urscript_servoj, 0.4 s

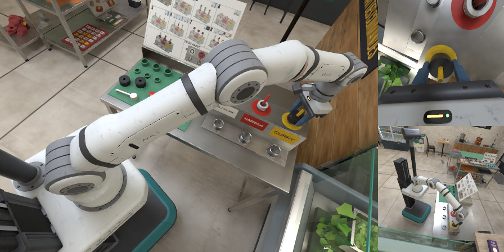R joints 24 55 51 0 73 -166, 713 -295 161, 0 -1 -100, 62 79 -1, 51. Torso joints 445. Base. Camera 124 -259 687, 41 32 -85, 72 -69 9
servoj([0.4224, 0.9634, 0.8953, -0.0065, 1.2811, -2.8991])
rq_move(137)
set_torso([0.445])
set_base([0.000, 0.000, 0.0000])

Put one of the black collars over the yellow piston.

servoj([0.4220, 0.9665, 0.9020, -0.0066, 1.2713, -2.8986])
rq_move(159)
set_base([0.000, 0.000, 0.0002])
